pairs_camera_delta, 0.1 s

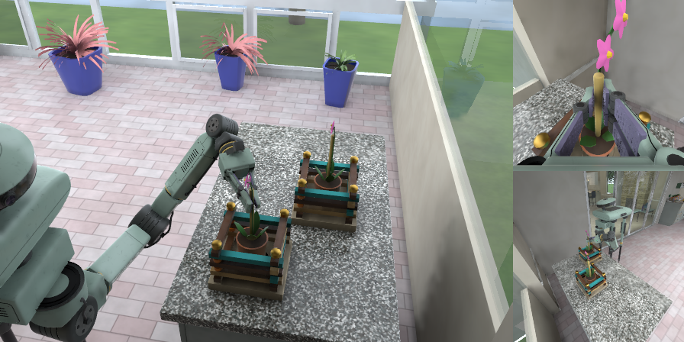R -11 77 1123, 34 79 -50, -93 21 -29, 11. Base. Camera 967, 0 -81 -59

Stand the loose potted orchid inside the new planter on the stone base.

position x=-1 y=+2 z=+2 grip=-2 | base forward=+0 left=+0 turn_left=+0.0
